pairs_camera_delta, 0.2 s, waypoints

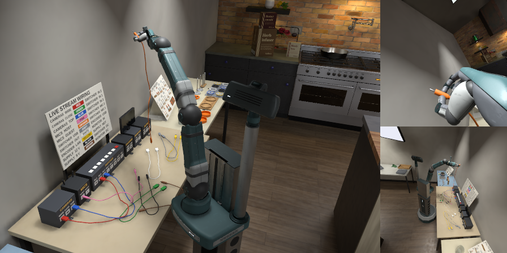R -276 -454 1557, -90 -2 44, 36 -61 70, 1, tips 18 35 106, 20 55 108, 6 46 62. Base. Camera 2043, 3 -88 -48

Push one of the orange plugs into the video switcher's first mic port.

position x=-22 y=+29 z=-52 rotation rx=-4.1 ry=-3.9 rz=-3.5 grip=-1 thumb thumb_x=+2 thumb_y=+13 thumb_z=-6 index index_x=+2 index_y=-13 index_z=-8 middle middle_x=+0 middle_y=+0 middle_z=+0 | base forward=+0 left=+0 turn_left=+0.0
